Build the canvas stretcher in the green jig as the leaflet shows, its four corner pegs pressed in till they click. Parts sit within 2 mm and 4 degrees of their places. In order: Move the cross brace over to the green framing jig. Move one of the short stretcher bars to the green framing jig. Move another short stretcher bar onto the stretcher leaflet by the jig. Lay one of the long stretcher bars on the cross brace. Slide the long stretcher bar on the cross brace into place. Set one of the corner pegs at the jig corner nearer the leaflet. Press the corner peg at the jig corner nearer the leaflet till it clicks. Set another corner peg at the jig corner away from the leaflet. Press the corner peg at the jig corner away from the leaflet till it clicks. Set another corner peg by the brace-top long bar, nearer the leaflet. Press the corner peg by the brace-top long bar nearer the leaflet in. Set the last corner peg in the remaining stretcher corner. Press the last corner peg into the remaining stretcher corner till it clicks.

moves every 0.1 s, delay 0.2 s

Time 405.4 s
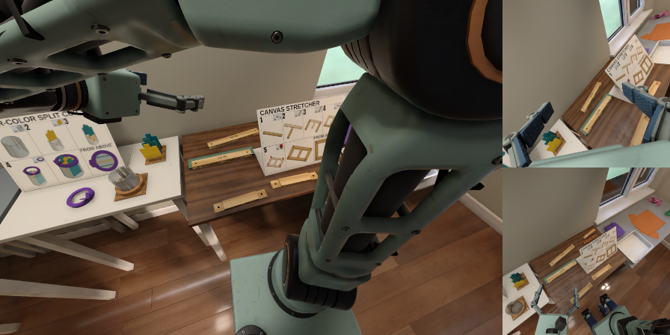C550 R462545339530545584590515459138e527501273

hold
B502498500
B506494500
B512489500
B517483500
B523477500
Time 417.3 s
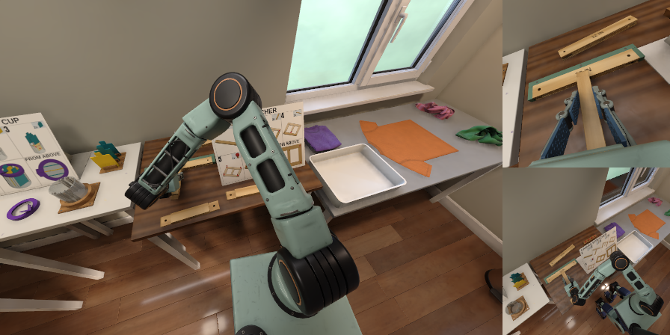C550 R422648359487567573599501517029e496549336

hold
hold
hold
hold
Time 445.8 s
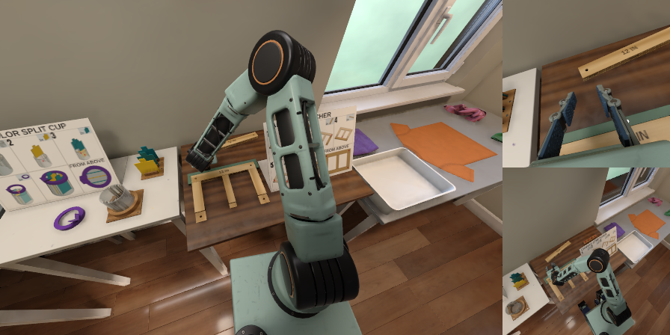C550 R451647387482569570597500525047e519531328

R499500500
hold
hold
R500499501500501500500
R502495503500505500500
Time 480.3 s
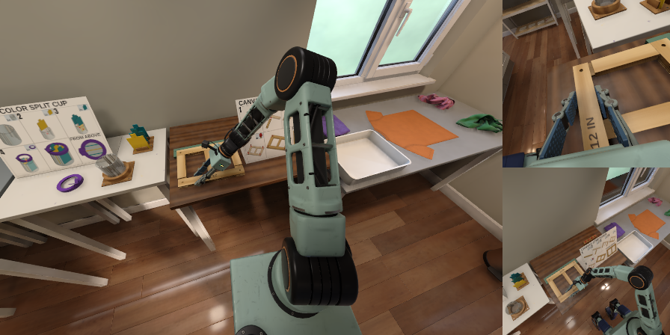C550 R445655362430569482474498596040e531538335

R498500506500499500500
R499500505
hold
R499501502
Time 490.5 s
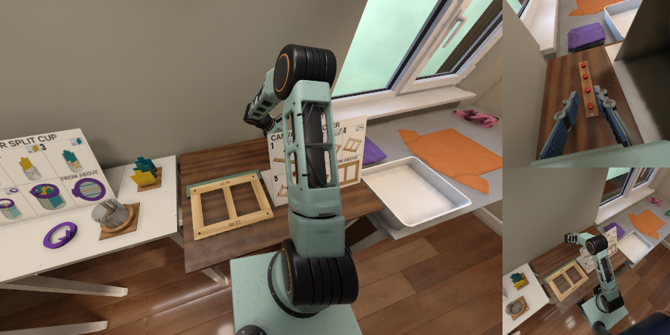C550 R555641410570567524532500405035e529535333

R497509499
R495518498e499511508
R496521498
R499517499
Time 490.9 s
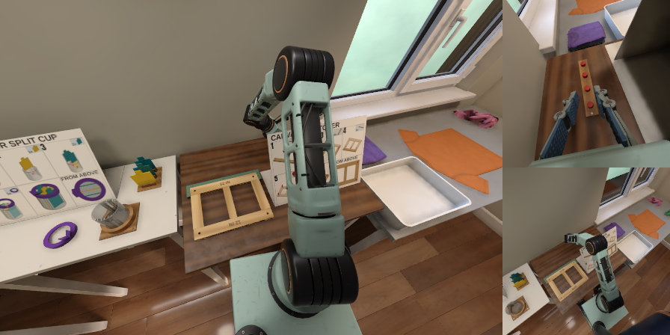C550 R555643410570567524532500405035e529536334

R500509500
R500503500
hold
R500500500499500500465
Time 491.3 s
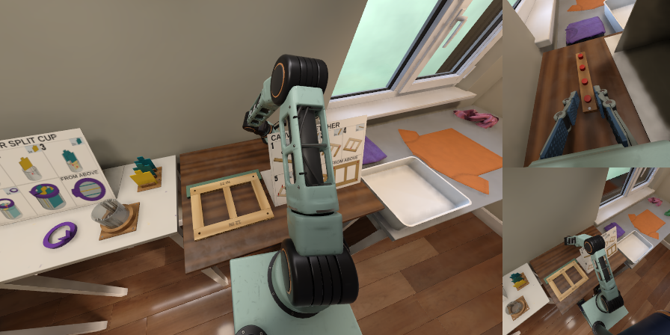C550 R554649410571567524531500405035e528540336

R500500500
hold
hold
hold
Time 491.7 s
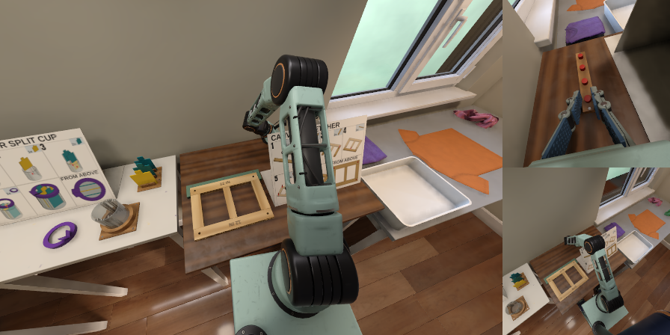C550 R554649410570567523531499405016e528540337

hold
R500498500
R500487500
R497478499
R485481492
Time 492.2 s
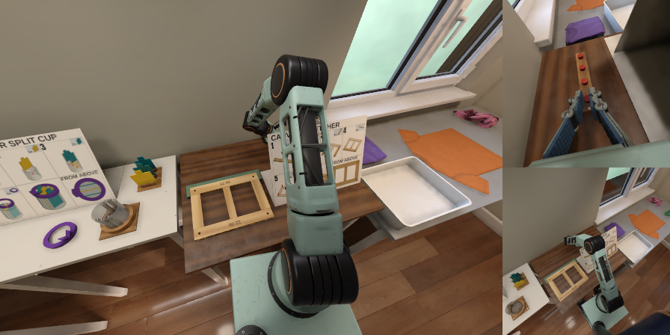C550 R554649410570567523531499405014e528540336

R471491484
R462497478501500498500
R459498474501499498500
R458500470500497498500
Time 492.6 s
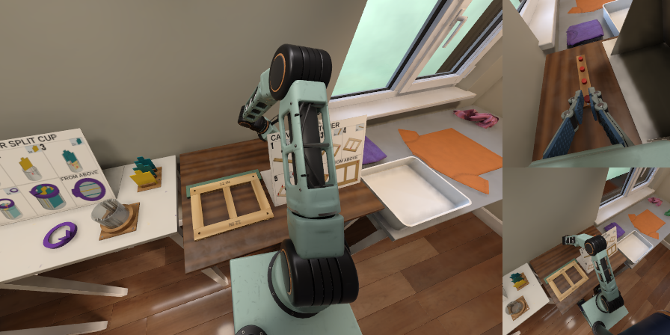C550 R547642406570567523532500405014e526535332

R460500468500496499500e483493491
R463500467500496500500e486492489
R465500464499495500500e486490487
R467500461499494500500
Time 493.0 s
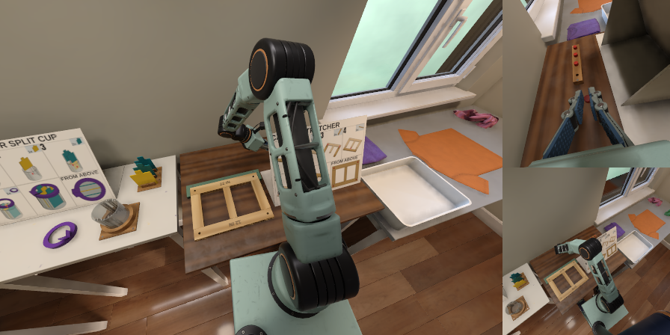C550 R530642394571565528536500407014e517532328

R470500460499493501500
R475499460498492502500
R480499460498493502500
R487499466499496501500
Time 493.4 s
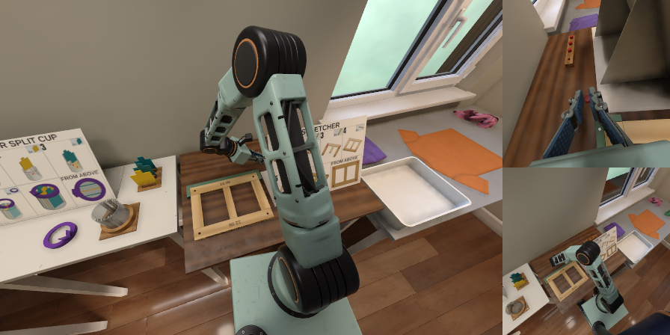C550 R515642377567565534545500411014e511526321

R493499475
R497499487
hold
hold
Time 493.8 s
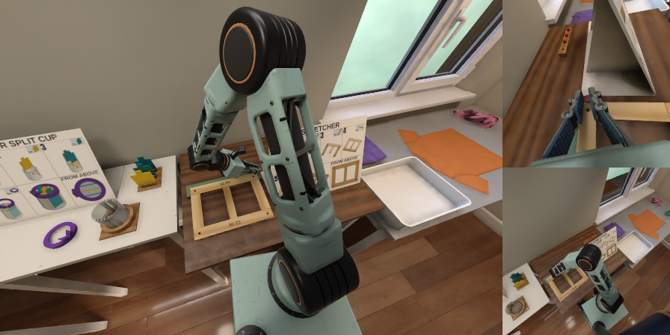C550 R509641362563567539552500415014e508522314

hold
R494505504
R489509507
R491510506
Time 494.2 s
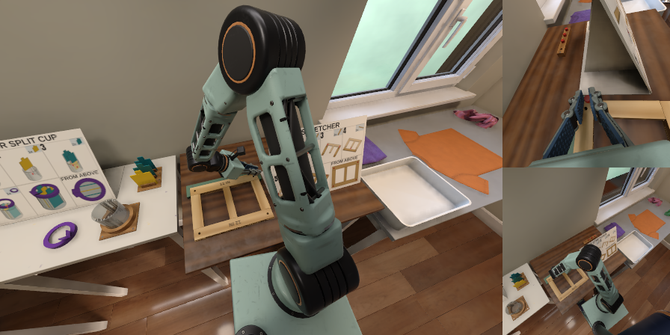C550 R509641361564567538551500414014e508521314

R496509502
R499508500
R499508500
R500509500
